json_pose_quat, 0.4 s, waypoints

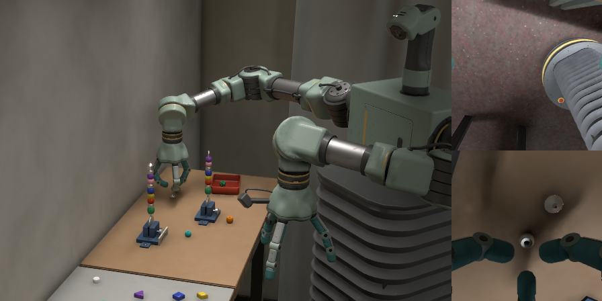R 369 -594 35, 0 0 -100, -71 70 0, 26, tips 0 -21 132, 18 11 133, -18 10 133. L 495 170 202, 0 0 -100, 0 -100 0, 142, tips 0 82 147, 71 -41 147, -71 -41 147. Base. Camera 1225 1135 844, -49 -81 -34, -86 51 2
{"right": {"position": [0.369, -0.594, 0.035], "rotation": [0.000, 0.386, -0.923, -0.001], "gripper": 0.026, "thumb": [0.000, -0.021, 0.132], "index": [0.018, 0.011, 0.133], "middle": [-0.018, 0.010, 0.133]}, "left": {"position": [0.495, 0.170, 0.202], "rotation": [0.001, -1.000, 0.000, 0.001], "gripper": 0.142, "thumb": [0.000, 0.082, 0.147], "index": [0.071, -0.041, 0.147], "middle": [-0.071, -0.041, 0.147]}, "base": [0.000, 0.000, 0.000]}

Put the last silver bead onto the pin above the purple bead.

{"right": {"position": [0.369, -0.595, -0.001], "rotation": [-0.001, 0.386, -0.923, 0.000], "index": [0.018, 0.010, 0.132], "middle": [-0.018, 0.011, 0.132]}, "left": {"rotation": [0.000, -1.000, 0.000, 0.001]}}
